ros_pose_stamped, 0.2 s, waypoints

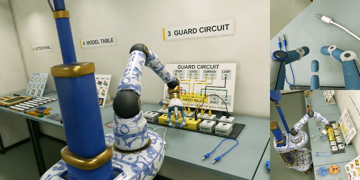R 438 -1 823, -52 -32 -79, 67 42 -61, 29, tips 0 -22 146, 20 11 146, -20 11 146. Base. Camera -563 -576 1322, 74 63 -24, 62 -78 -12
pose: {position: {x: 0.4379, y: -0.0013, z: 0.8230}, orientation: {x: -0.462, y: -0.826, z: 0.281, w: 0.159}}
gripper: {position: 0.0293}
thumb: {thumb_x: 0.0000, thumb_y: -0.0224, thumb_z: 0.1462}
index: {index_x: 0.0196, index_y: 0.0113, index_z: 0.1464}
middle: {middle_x: -0.0199, middle_y: 0.0114, middle_z: 0.1463}
base: {forward: 0.0000, left: 0.0000, turn_left: 0.000}

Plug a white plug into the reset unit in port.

pose: {position: {x: 0.4034, y: 0.0219, z: 0.8075}, orientation: {x: -0.432, y: -0.818, z: 0.336, w: 0.178}}
gripper: {position: 0.0295}
thumb: {thumb_x: 0.0000, thumb_y: -0.0221, thumb_z: 0.1463}
index: {index_x: 0.0199, index_y: 0.0115, index_z: 0.1464}
middle: {middle_x: -0.0199, middle_y: 0.0113, middle_z: 0.1466}
base: {forward: 0.0000, left: -0.0001, turn_left: 0.000}
